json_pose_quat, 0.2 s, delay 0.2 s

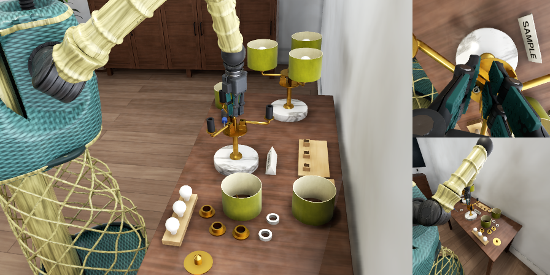R 652 -233 222, -1 -1 -100, 22 -98 0, 15. Base. Camera 0 -1370 937, 35 77 -53, 89 -46 -7
{"arm": {"position": [0.652, -0.233, 0.222], "rotation": [0.002, 0.994, 0.110, -0.003], "gripper": 0.015}, "base": [0.000, 0.000, 0.000]}

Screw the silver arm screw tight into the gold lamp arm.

{"arm": {"position": [0.642, -0.219, 0.221], "rotation": [-0.001, 0.853, 0.522, 0.000]}}
